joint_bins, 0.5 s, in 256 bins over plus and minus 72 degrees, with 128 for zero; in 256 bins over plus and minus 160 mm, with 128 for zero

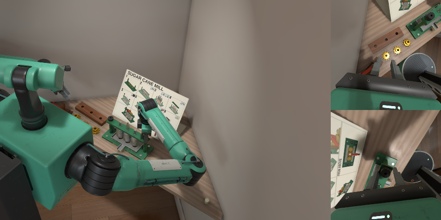R joints 58 30 -73 100 -117 94 121, 556 -109 129, 0 0 -100, -84 -55 0, 41. L joints 78 78 -99 116 -99 47 -7, 515 368 171, 29 -30 -91, -71 -71 0, 29. Torso joints 743. Base. Camera -394 -699 1443, 63 33 -71, 54 -84 8

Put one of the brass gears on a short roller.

131 132 130 134 130 133 128 96 128 128 128 128 128 128 128 67 128 128 128 128
